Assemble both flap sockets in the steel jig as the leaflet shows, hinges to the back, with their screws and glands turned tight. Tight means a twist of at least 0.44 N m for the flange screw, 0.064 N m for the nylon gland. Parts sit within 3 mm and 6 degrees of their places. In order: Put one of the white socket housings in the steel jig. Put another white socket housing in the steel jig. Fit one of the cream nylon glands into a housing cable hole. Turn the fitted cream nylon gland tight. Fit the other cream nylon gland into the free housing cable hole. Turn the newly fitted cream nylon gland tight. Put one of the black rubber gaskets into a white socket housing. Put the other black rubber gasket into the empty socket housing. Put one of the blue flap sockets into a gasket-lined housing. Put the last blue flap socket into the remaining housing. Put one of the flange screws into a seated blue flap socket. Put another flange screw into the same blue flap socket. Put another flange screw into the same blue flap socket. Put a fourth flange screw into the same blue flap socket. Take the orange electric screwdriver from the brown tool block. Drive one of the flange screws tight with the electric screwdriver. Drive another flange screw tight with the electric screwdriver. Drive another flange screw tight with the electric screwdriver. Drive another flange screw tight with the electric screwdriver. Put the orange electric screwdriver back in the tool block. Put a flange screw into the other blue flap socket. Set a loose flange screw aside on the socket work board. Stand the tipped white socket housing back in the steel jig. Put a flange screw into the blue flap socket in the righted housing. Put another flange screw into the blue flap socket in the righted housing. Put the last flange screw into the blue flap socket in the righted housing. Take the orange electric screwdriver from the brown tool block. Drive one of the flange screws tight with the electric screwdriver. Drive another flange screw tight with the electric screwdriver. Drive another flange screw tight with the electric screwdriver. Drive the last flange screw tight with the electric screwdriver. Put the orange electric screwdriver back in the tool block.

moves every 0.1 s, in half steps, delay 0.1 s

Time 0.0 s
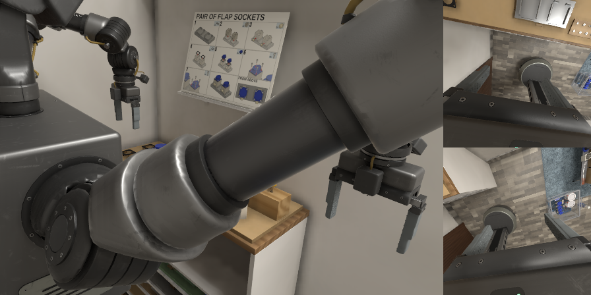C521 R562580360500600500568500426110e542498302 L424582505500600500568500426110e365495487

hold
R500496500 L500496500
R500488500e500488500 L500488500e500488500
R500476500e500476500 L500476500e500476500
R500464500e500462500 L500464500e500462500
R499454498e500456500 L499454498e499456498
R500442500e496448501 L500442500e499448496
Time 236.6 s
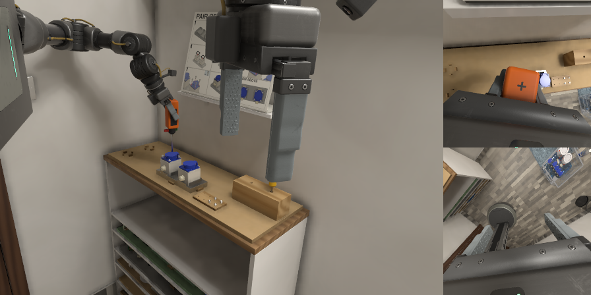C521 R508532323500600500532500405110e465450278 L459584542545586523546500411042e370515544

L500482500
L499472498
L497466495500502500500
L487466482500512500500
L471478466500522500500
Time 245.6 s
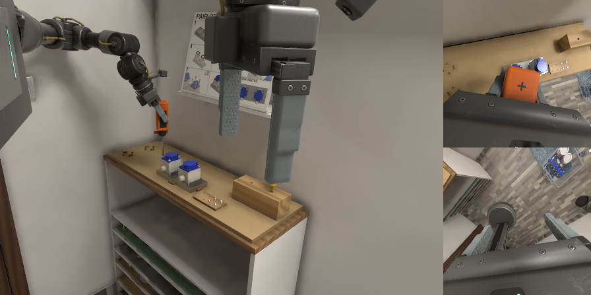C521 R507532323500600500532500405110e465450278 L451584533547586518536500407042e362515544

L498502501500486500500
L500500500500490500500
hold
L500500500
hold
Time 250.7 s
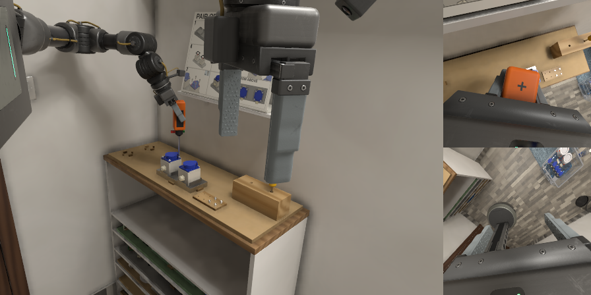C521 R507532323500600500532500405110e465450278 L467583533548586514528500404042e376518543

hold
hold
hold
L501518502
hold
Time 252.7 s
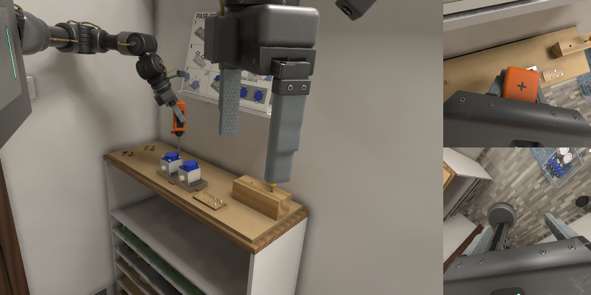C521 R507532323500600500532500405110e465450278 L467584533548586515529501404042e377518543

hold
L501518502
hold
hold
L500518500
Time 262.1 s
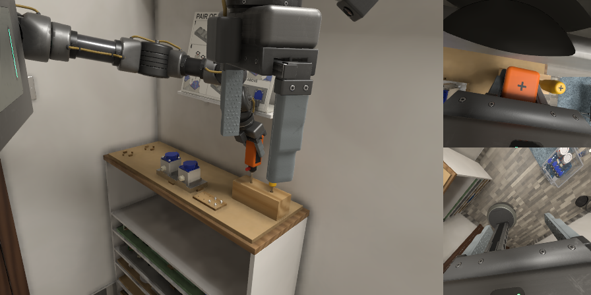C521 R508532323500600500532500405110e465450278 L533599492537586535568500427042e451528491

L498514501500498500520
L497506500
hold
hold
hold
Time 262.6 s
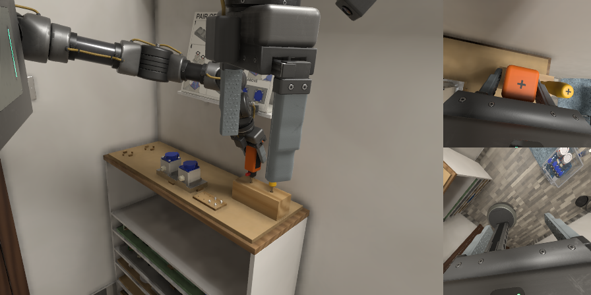C521 R507532323500600500532500405110e465450278 L533602492536586535570500428062e451530489

L491500494498506501500
L477498485498516501500
L458496471500528500500e465500561
L441494461500538500500
L438500461501546509500
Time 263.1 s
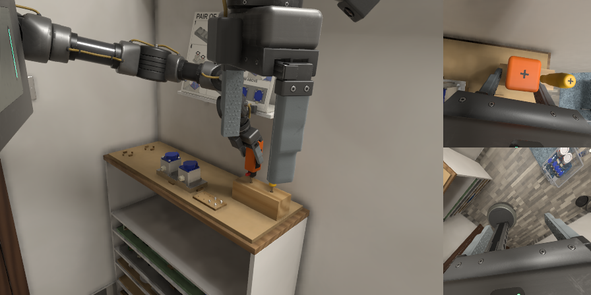C521 R508532323500600500532500405110e465450278 L529602489539587532563500422062e448530495

L445508470505552524500
L453528479509558533500
L455550485511564539460
L449574487508566539460
L441584490505568538460
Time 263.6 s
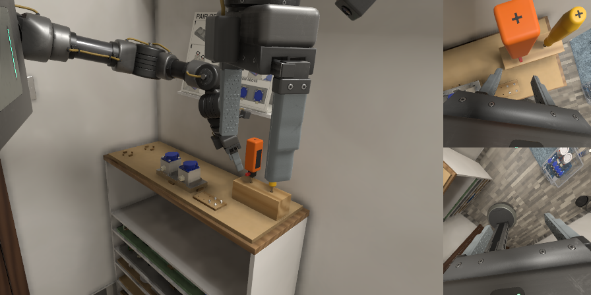C521 R508532323500600500532500405110e465450278 L515608482531593518516514402055e443531502

L437588491501570536469
L437588491498572536500
L444580490496572532500e504520485
L453570489494572529500e509514479
L467556492492562523500
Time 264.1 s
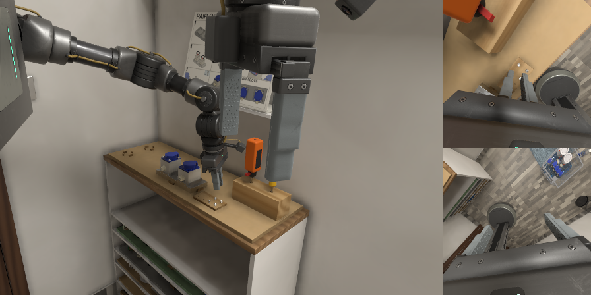C521 R507532323500600500532500405110e465450278 L502627481512599507461512409017e443536500

L481540494491550519500
L492524499494530512500
L497508500498514504500
hold
hold
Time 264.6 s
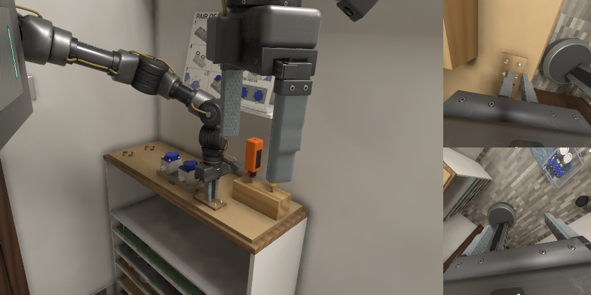C521 R508532323500600500532500405110e465450278 L497636479500600500430500428017e445538495

hold
L498506501
L498514501
L497516502
L498510501
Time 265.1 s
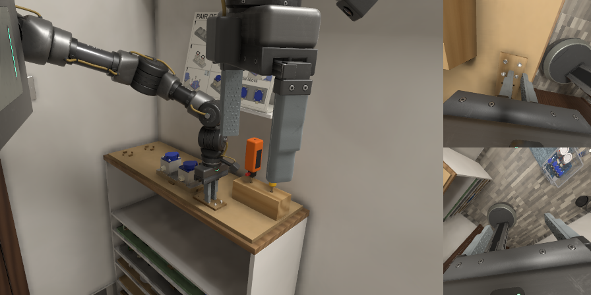C521 R508532323500600500532500405110e465450278 L497638479501600500430500428017e445539495

hold
L498502501500500500483
hold
hold
hold
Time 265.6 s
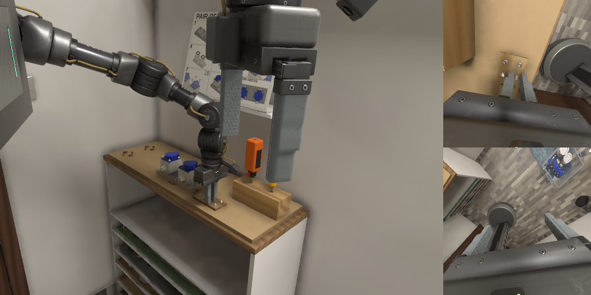C521 R508532323500600500532500405110e465450278 L496639480501600500430500428008e445540495

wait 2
L500498500
L500486500
L500470500500504500500
L498438501505524497500
L497412502510548493500
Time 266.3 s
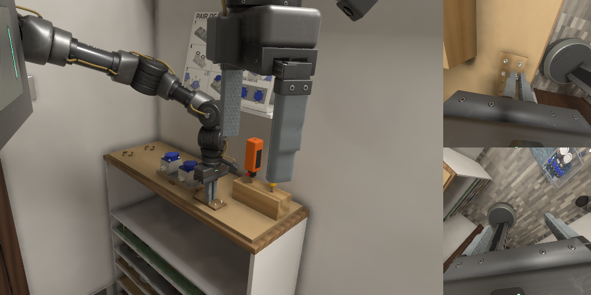C521 R508532323500600500532500405110e465450278 L496636480501600500430500429008e445539496

L491402504514568492500
L485412506517576493500
L476434507519578496500e487436534
L469454508521578495500
L464472511522578499500
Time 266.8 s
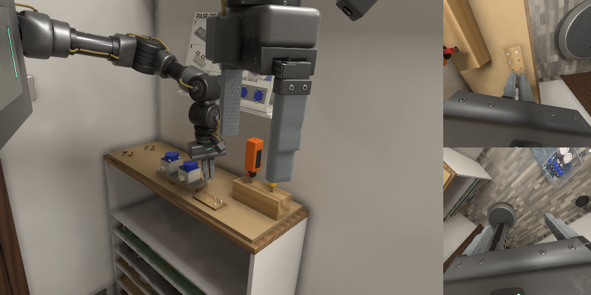C521 R507532323500600500532500405110e465450278 L494616481509599509404512474008e442523506

L463480514523578501500
L462484519522578504500
L463484524522578507500
L463482531521576509500e478466528
L468480538520578511500
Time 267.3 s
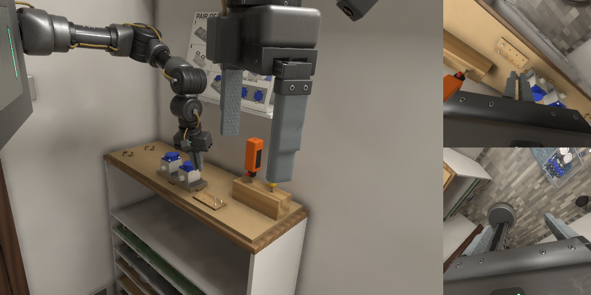C521 R508532323500600500532500405110e465450278 L485611485518597518409509540008e438516513

L470480544519578513500
L470480548519578516500
L473480551517578517500
L475480555514578520500
L480480555512578521500e460470531
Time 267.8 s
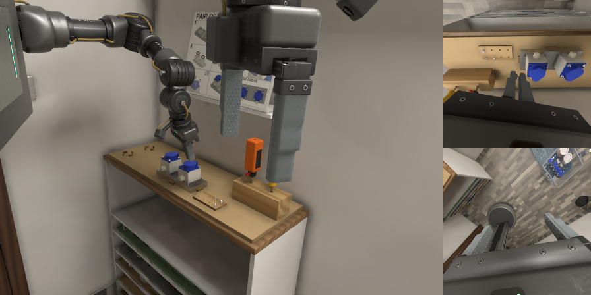C521 R508532323500600500532500405110e465450278 L477606496521596521458489590008e428507522

L484482558511578522500e462470527
L489484557508578521500e461470525
L492484557503578522500
L498484556501578522500e471488518
L502490555499578523500e476498515
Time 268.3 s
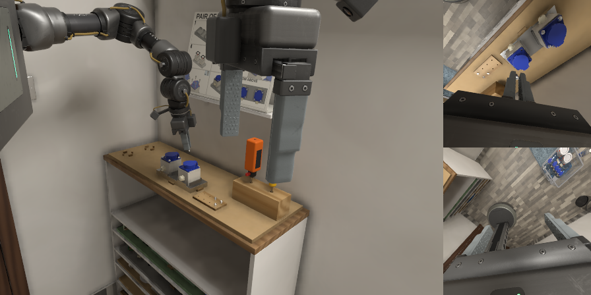C521 R508532323500600500532500405110e465450278 L475602509516597517517481597008e421502527

L503506549498578521500
L504524544495578521500
L504550534494580519500
L500572524492578516500e524548488
L499582513492566513500e527560486
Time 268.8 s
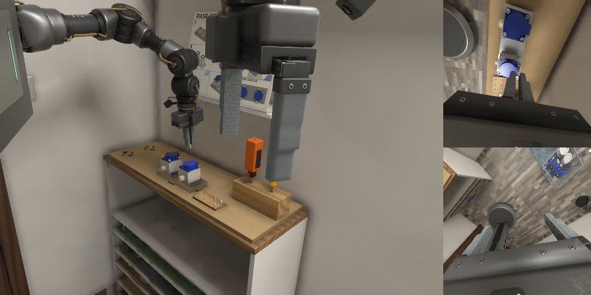C521 R507532323500600500532500405110e465451278 L475605520506600506574491566008e420504528

L499570506493548507500
L498546501496528505500
L498516501498512501500
hold
hold
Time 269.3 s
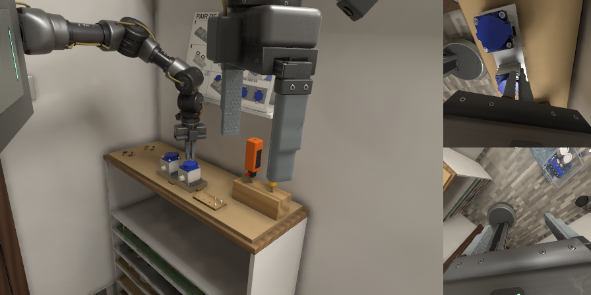C521 R508532323500600500532500405110e465451278 L475619522500600500593500536008e425513525

hold
hold
L502500499
hold
L500502497
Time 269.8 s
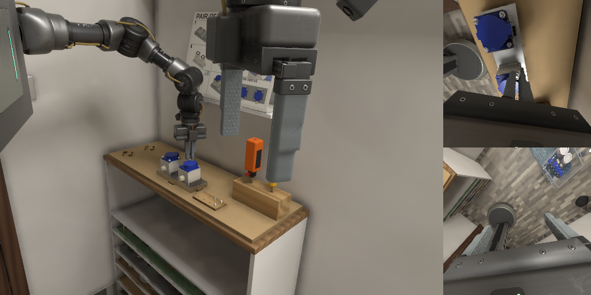C521 R508532323500600500532500405110e465451278 L475619522500600500593500536008e425513525

L499506498
L500508500
L500506500
L500506500
L500506500
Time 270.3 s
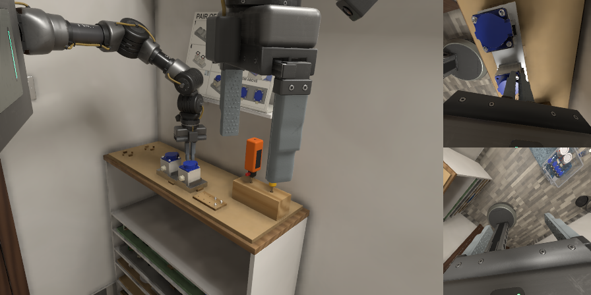C521 R508532323500600500532500405110e465451278 L475620522500600500593500536008e425514524

hold
L498502501
hold
L500502500
L500502500
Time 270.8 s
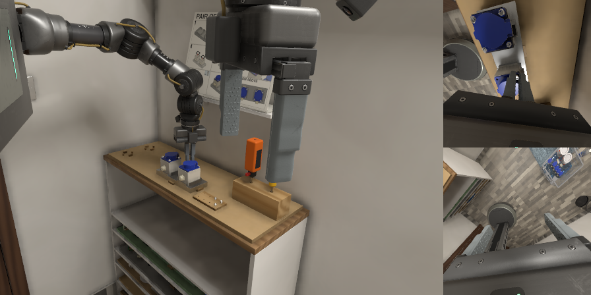C521 R508532323500600500532500405110e465451278 L475621522500600500593500535008e425515524

hold
L500500500
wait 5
L500500500500500500510
L500500500500500500506
hold
hold
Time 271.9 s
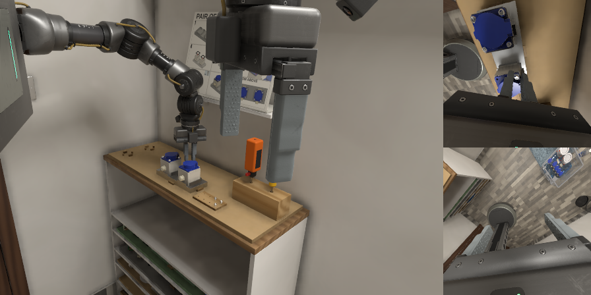C521 R508532323500600500532500405110e465451278 L475621522500600500593500535018e425515524

L500496500
L500486500
L508478487497492500500
L527472462496478498500
L547484435494468499503
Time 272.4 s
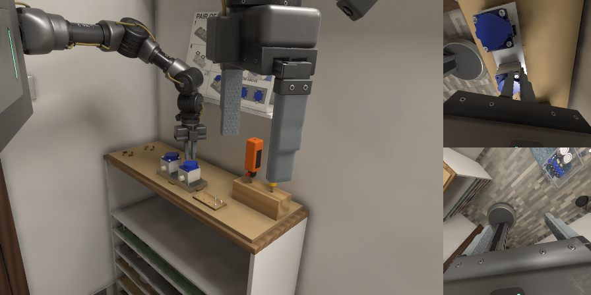C521 R508532323500600500532500405110e465451278 L476619521500600500593500537014e425513525

L560506416497466502500
L565532408499470506500
L565552402502474506500
L563566406503474505500
L558574412504472502500
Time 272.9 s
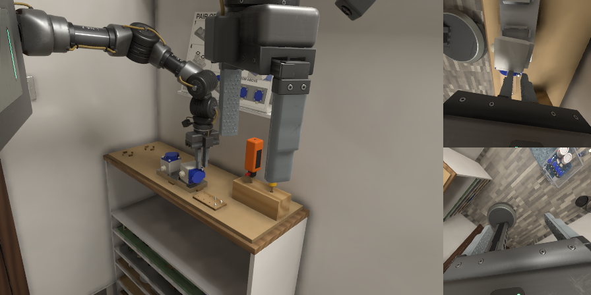C521 R507532323500600500532500405110e465451278 L489620502499600498581502559017e438518512

L550570428503476498500
L534562451502484496500
L519546474502492496500
L507526490500496497500
hold
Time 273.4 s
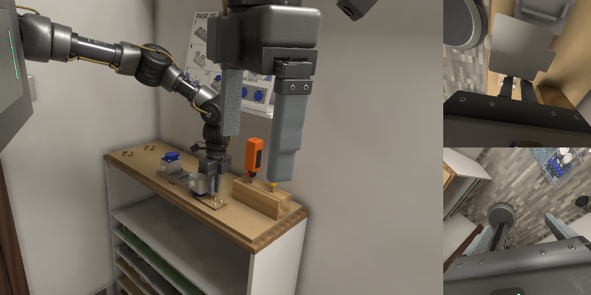C521 R508532323500600500532500405110e465451278 L499635487499600500570501571017e449532493

hold
hold
hold
hold
L502504499
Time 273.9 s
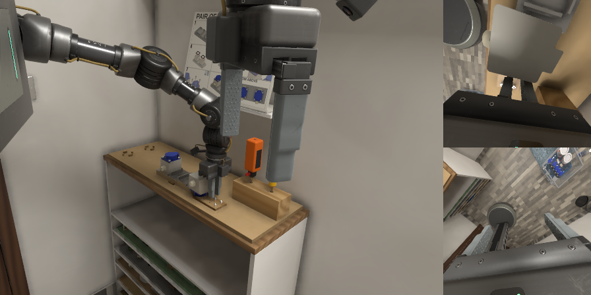C521 R508532323500600500532500405110e465451278 L500637486500600500570500572017e449533493

L504510499
L503514500
L502510499
L499506498
L499502498502500499483
